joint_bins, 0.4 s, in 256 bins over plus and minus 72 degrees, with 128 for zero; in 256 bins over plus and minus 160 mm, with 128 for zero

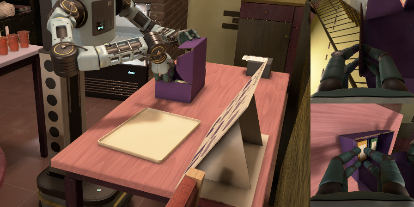R joints 51 55 -53 108 103 -70 -50, 452 -109 880, 0 68 -73, -1 73 68, 5, tips 19 -10 131, 19 11 131, -19 11 131, -19 -10 131. L joints 22 52 -41 120 24 5 16, 512 58 995, 62 -76 19, 29 0 -96, 0, tips 19 4 130, 19 -9 132, -19 -7 130, -19 7 131. Torso joints 610. Base. Camera 923 -1469 1366, -33 86 -39, 93 37 3

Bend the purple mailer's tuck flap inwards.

130 128 129 129 129 126 130 45 128 128 128 128 128 128 128 128 128 128 128 128 171 137 115 132 193 80 142 50 128 148 130 128 107 131 128 108 131 128 149 131 129 128 128 128
